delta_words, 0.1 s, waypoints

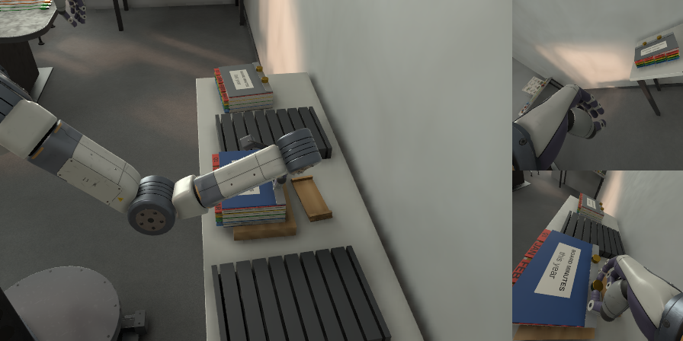R 56 709 782, -16 98 7, 17 -4 98, 9, tips 18 29 107, 19 63 109, 6 45 63, -10 43 56, -22 42 51. L -545 535 1319, 12 99 13, -67 17 -73, 10, tips 15 -35 124, 21 -59 126, 4 -60 125, -12 -60 121, -28 -62 109. Base. Camera 818, 0 65 76, 100 0 0

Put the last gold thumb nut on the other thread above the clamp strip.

R down 8 close 9t500511495i501488494m500500500r500500500l501499500 L down 1 tipaway 0 open 1t500500500i500500500m500500500r500500500l500500500 B500500500
